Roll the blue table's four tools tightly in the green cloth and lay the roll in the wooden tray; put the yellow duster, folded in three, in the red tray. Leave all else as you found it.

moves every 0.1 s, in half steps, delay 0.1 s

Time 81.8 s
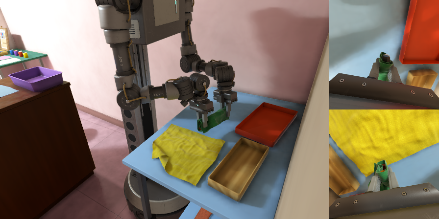C529 R537636450508599489442514580020e456590448 L569637472508599489558486419022e534588546

B500500489
B500500487
B500500485
B500500484
B500500483
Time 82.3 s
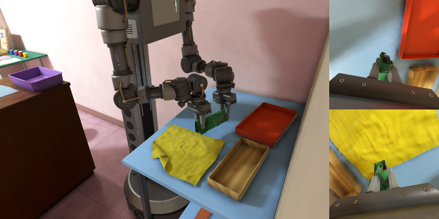C529 R533636448508599489445514583020e453590449 L567637467507599489554486417022e535588543

B500500483
L503498499500500500490 B500500483
L501498498 B500500484
B500500485
B500500486
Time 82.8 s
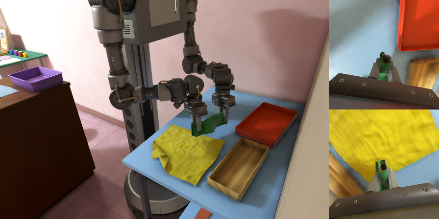C529 R529636444507599488450514586020e449590451 L564636461507599488549486414021e536588539

B500500487
B500500489
B500500492
B500500494
hold
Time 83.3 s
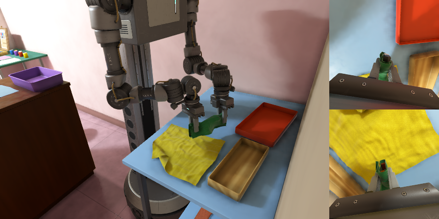C529 R525636442506599488454514588020e445590452 L561636458506599488546486412021e537588536

B501500498
B501500498
B500500496
B499500493
L499498502 B500500490
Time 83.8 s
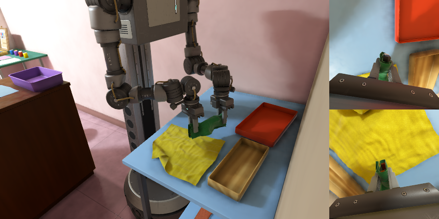C529 R525636441506599488455514588020e445590452 L561636457506599488545486412021e537588536

B500500488
B500500486
B500500485
B500500484
B500500483
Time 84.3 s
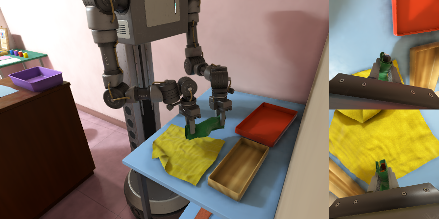C529 R520636439506599488460514591020e441590454 L557636452505599488540486409021e538588532

B500500483
B500500483
B500500484
B500500485
B500500487
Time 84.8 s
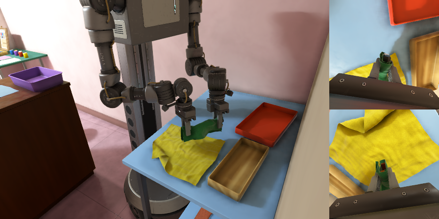C529 R516636436505599487465514593020e438590456 L553636447505599487535486407021e539588529

B500500488
B500500490
B500500493
B500500496
hold
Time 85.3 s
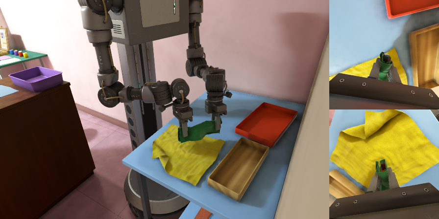C529 R513636435504599487468514594020e435590458 L551636445504599487531486406021e539588526

B500500497
B500500493
B500500489
B500500487
B500500487
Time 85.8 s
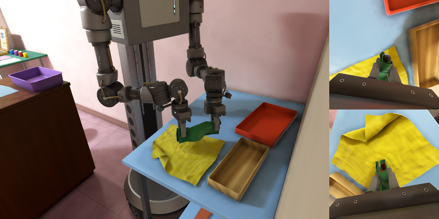C529 R511636434504599487471514595020e434590459 L549636443504599487529486405021e539588525

B500500489
B500500493
hold
hold
hold
R515500476498490499500 L511500490498490499500
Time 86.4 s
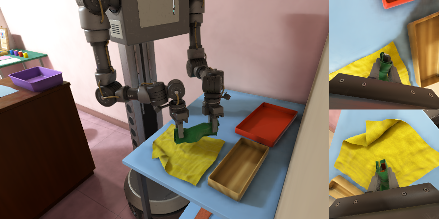C529 R508636433504599487473514595020e432590460 L547636441504599487526486404021e539588523

R530502451497478498500 L521500480497478498500
R544504428495468497500 L532502471497468498500
R553504418495464497500 L536502464494464499500
R559502412493460496500 L536502461492460498500
R562502411493458496500 L536502461493458496500
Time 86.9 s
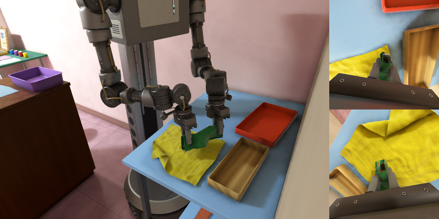C529 R517637420508599485454517587020e441589455 L553637435508599485545483412021e546586519

R564502415493460496500 L533502462493460496500
R567502417493460496500 L534502460492460498500
R571504419493464496500 L541504460494464499500
R572504425495470497500 L546506456497470498500
R572510429497482498500 L555512449497482498500
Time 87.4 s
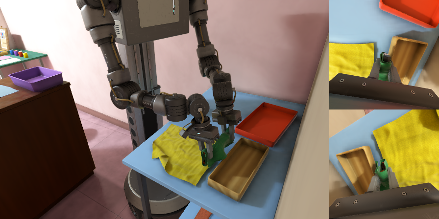C529 R535638398517597485427523564020e456583437 L563638425517597484573477435021e555582511

R569518437 L561518443
R559530447 L556530450
R544540459 L545540462
R529542471 L531544477
R520540479499500502518 L525556487501500498517
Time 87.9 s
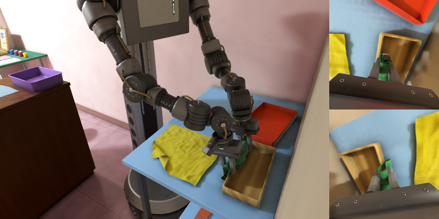C529 R551644383520597486422525558020e475568422 L576642412518597484577476441021e560573495

R498500499502502501500 L501504498500500500500
L510514487502500501500
hold
hold
R496496507500500500500 L497500505498500499483
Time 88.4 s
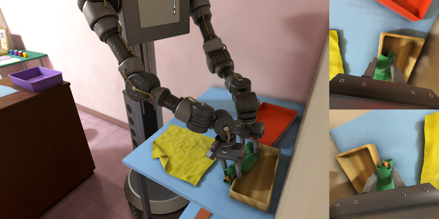C529 R553645381520597485423525558038e475568421 L578644409516598487578479441038e560570491

L497494505498500499500
hold
L501502498
hold
hold
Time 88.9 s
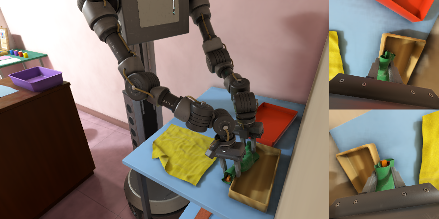C529 R552644382520597485423525558038e475568421 L578643410517598486578478441025e560571492

hold
R500500500500500500497
R500500500500500500490
hold
R497502501502500501509
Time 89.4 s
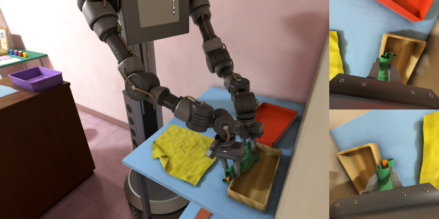C529 R552644382521597485423526558029e475567421 L578643410517598486578478441024e560571492

hold
hold
hold
hold
hold
R498496503
